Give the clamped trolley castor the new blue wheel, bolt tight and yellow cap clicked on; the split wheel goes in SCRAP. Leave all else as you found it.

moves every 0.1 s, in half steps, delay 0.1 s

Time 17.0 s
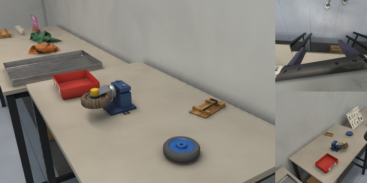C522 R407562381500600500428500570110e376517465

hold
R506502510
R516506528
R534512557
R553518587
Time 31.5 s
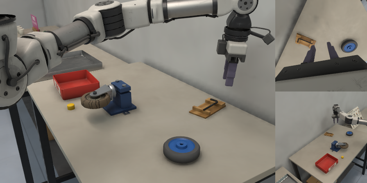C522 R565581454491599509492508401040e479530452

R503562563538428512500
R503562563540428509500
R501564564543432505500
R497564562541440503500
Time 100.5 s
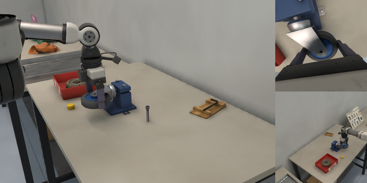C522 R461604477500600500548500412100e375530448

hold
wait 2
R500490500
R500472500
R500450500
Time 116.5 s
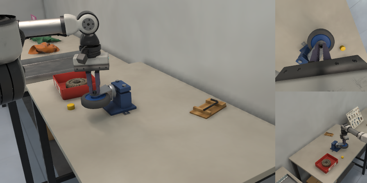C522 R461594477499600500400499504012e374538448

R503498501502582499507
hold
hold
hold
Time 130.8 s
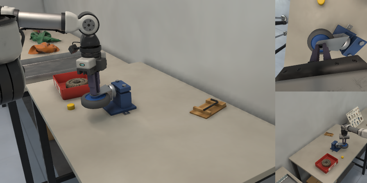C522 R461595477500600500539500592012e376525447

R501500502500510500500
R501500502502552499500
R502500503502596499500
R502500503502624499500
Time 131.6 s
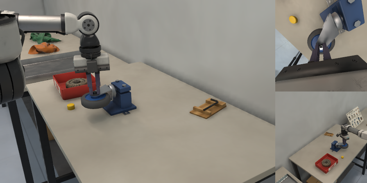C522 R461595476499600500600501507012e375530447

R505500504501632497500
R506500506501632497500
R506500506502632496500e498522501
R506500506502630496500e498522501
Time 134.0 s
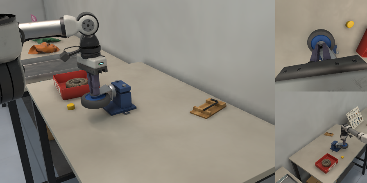C522 R461595477500600500439500579012e374540448

hold
hold
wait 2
R503500501499502498510
hold
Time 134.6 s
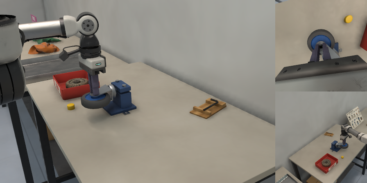C522 R461595477500600500448500585012e374541448

hold
hold
hold
hold
R500488500
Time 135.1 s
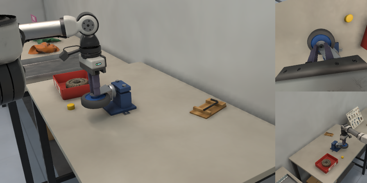C522 R461595477500600500449500586022e374541448

R500472500
R502458499501498502509
R506454499501492502500
R522460501504478502500
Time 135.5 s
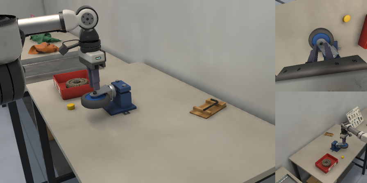C522 R461589476500600500448500585022e374539448

R543476502505458504500
R568490501508440505500
R588496499510424506500
R599498499514414503500
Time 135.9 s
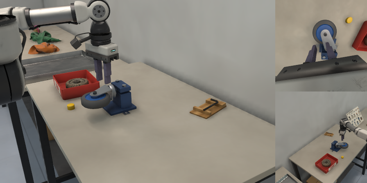C522 R472585477496600504424495564031e382533453

R602500500515410502500
R603500501516410500500
R602500500518412499500e618484530
R604500499520412498500
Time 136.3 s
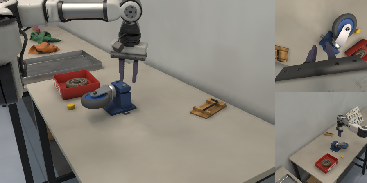C522 R492584477490599511401489507031e404526462

R604500499521412497500
R602500500523412496500
R602500500525414495500
R602500500525414492500
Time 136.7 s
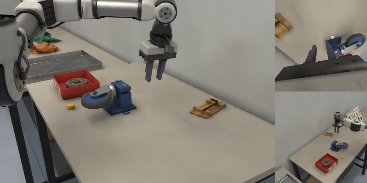C522 R513584476483597518415495447031e429523465

R602500500527414491500
R600504501531414489500
R599512499532416488500
R595524499533416485500
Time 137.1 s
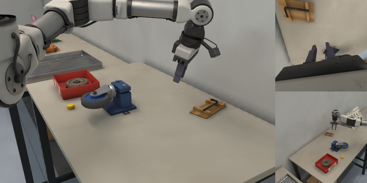C522 R534584476476594525460514409031e454523461

R592536501533418485500
R587546502535418484500
R582558500536420483500
R575566502537424480500
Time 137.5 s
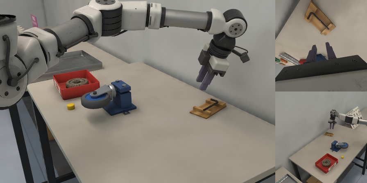C522 R553591476470590531517537409031e477528452

R566572505535430481500
R546568510529446485500
R518558515517470490500
R499540514507488496500
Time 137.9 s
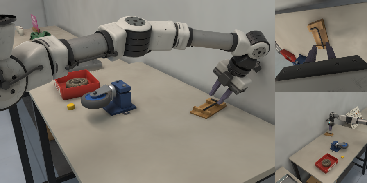C522 R564604476466587536557550434031e495540439

R498502501499498503500
hold
hold
hold
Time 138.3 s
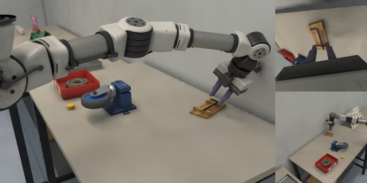C522 R564604476466587536557550434031e496540438

hold
R494518506506500494482
R490534511512500488500
R487542517510500489500
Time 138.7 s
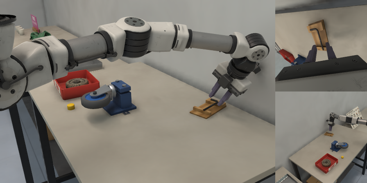C522 R564606477468587539558550435031e495540439

R489538516
R491530512
R493520509
hold
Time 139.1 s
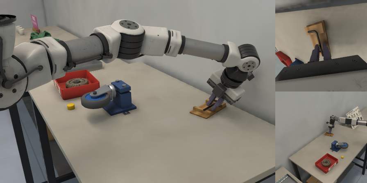C522 R561613480471586541559550437013e491543444

hold
hold
R500500500502500499487
hold
hold
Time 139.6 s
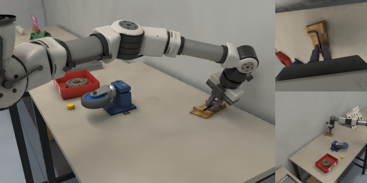C522 R561613481471586542559550437013e490543444

hold
hold
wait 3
R500484500497502499500
R495464499496502498500
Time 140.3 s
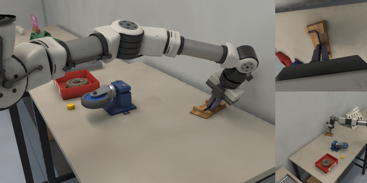C522 R561613481471586542560550437005e490543444

R477436497490500492500
R455422494484500484500
R423418492471500475500
R399424486463500469500
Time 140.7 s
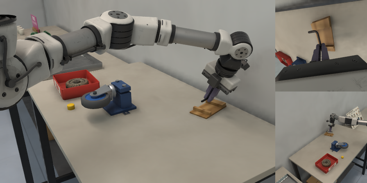C522 R557603480477590537562543434005e481535451

R381436484460500463500
R375448481458500464500
R370462482458500464500
R368470481458500464500
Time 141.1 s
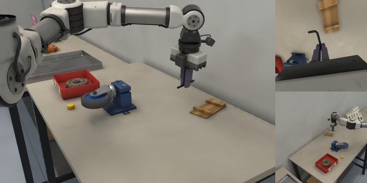C522 R535590477499599512567510426005e444529465

R366476482458500465500
R366476482458502465500
R366476482460502463500e331584451
R364474483460502463500e349592438
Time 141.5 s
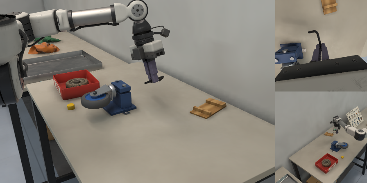C522 R508585474523596484565473429005e406538464

R364474483460502463500
R364472483458502465500
R364472483458502465500
R365474485461502465500
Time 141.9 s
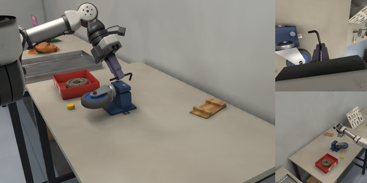C522 R481580470545579459553439441005e378556450

R375488486464502468500
R393504489468502473500
R433524493478502483500
R470536497490502492500
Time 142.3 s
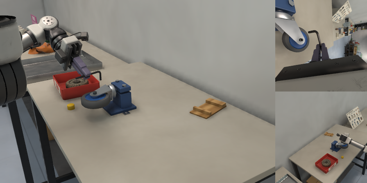C522 R456577468560555442537417459005e365570434

R495528499
R498512501
hold
hold
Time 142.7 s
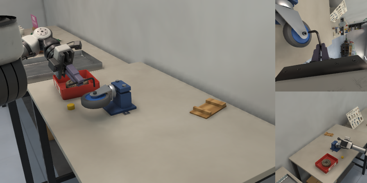C522 R452582467562550440533414462005e364574431

hold
R500508500499502498500
R497514499499506498500
R497518499
R498518501500504500500
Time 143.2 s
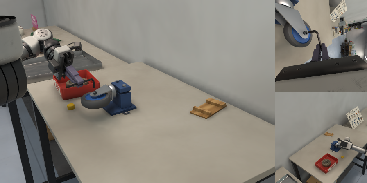C522 R452584467561550438532413462005e365575431

R500512500
hold
R500500500
hold
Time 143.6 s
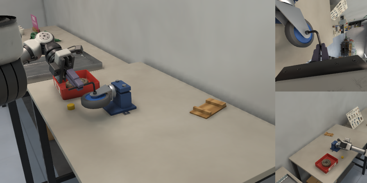C522 R452586467560550437531413461005e365576431

hold
R500502500
R502506499
hold
R502504499
hold
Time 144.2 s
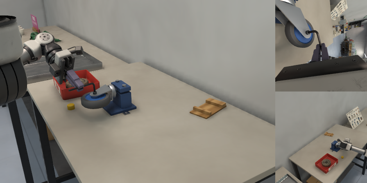C522 R452587467560550437531413461005e365576431

R501502502
R499502503501504502500e502488508
R497502502501510502500e504478514
R496504505500514500500e505470520
R496502505498516501500
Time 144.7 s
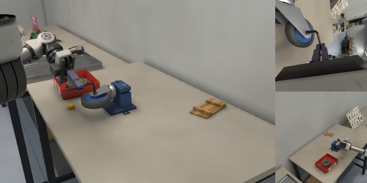C522 R452587468557550435529414459005e366574432

R497502507499518503500e511462531
R497502507499522503500e511450533
R495504508500522500500e514446536
R495504508500522500500e519450535
